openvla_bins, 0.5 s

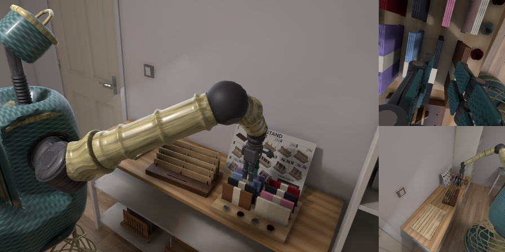R 275 220 1293, -3 89 45, -59 35 -73, 31. Base. Camera 1744, 3 -89 -45

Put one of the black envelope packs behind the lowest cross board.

136 138 136 129 122 125 71 128 128 128
